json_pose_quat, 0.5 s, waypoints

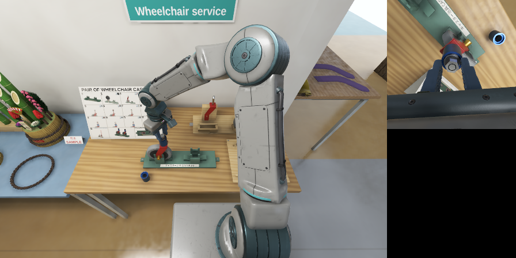R 439 288 214, 0 0 -100, -80 59 0, 29. Base. Head 0 51. Camera -1 150 799, 63 0 -78, 0 -100 0
{"arm": {"position": [0.439, 0.288, 0.214], "rotation": [0.001, -0.450, 0.893, -0.001], "gripper": 0.029}, "base": [0.000, 0.000, 0.000], "head": [0.000, 0.890]}

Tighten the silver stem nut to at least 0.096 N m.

{"arm": {"rotation": [0.001, -0.862, 0.507, 0.000]}, "base": [0.000, 0.000, 0.001]}
